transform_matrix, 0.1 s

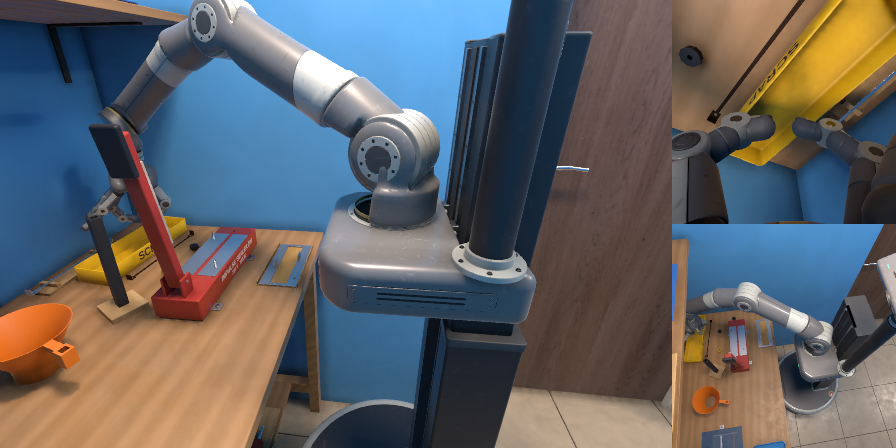R 742 -261 106, 14 -6 -99, 85 52 8, 16, tips 0 -21 158, 30 125 157, 0 18 160, -30 123 159. Base. Camera 85 561 511, 11 -90 -43, -99 -12 -1
matrix: -0.510 0.850 0.135 0.742 0.852 0.521 -0.063 -0.261 -0.124 0.083 -0.989 0.106; gripper: 0.016; thumb: 0.000 -0.021 0.158; index: 0.030 0.125 0.157; middle: 0.000 0.018 0.160; ring: -0.030 0.123 0.159
base: 0.000 0.000 0.000

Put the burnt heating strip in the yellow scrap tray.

matrix: -0.699 0.707 0.102 0.731 0.710 0.704 -0.013 -0.210 -0.082 0.063 -0.995 0.096; ring: -0.030 0.125 0.157
